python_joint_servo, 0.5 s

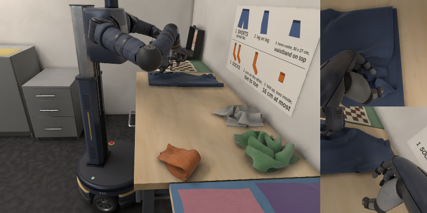R joints 76 43 -74 128 75 -66 27, 402 -29 305, -8 4 -100, 51 86 0, 30, tips 15 15 125, 15 78 125, 6 43 74, -10 40 66, -21 39 59. L joints 53 70 -71 139 74 -83 20, 273 238 187, -43 35 -83, -52 66 55, 18, tips 15 -24 124, 15 -70 125, 6 -43 74, -10 -40 66, -21 -39 60. Torso joints 700. Base. Camera 437 -1189 624, -8 89 -45, 99 11 4
right.servo_j([1.331, 0.742, -1.286, 2.228, 1.301, -1.155, 0.476])
right.gripper.move(0.030)
right.move_thumb(0.015, 0.015, 0.125)
right.move_index(0.015, 0.078, 0.125)
right.move_middle(0.006, 0.043, 0.074)
right.move_ring(-0.010, 0.040, 0.066)
right.move_little(-0.021, 0.039, 0.059)
left.servo_j([0.927, 1.216, -1.245, 2.434, 1.290, -1.455, 0.345])
left.gripper.move(0.018)
left.move_thumb(0.015, -0.024, 0.124)
left.move_index(0.015, -0.070, 0.125)
left.move_middle(0.006, -0.043, 0.074)
left.move_ring(-0.010, -0.040, 0.066)
left.move_little(-0.021, -0.039, 0.060)
torso.move(0.700)
base.move(0.000, 0.000, 0.000)

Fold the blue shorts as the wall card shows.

right.move_thumb(0.015, 0.015, 0.124)
right.move_ring(-0.010, 0.040, 0.065)
left.servo_j([0.895, 1.230, -1.263, 2.429, 1.251, -1.422, 0.332])
left.move_thumb(0.014, -0.023, 0.125)
left.move_middle(0.006, -0.044, 0.075)
left.move_little(-0.021, -0.039, 0.059)
